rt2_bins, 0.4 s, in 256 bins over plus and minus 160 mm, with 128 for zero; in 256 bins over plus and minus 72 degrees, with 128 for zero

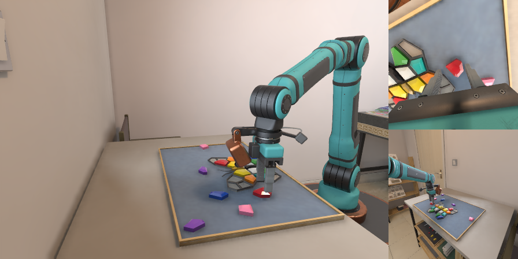R 715 283 45, -1 0 -100, 26 97 0, 55. Camera 1084 787 355, -30 -92 -26, -95 31 0

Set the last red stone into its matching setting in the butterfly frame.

0 127 130 118 128 128 128 128
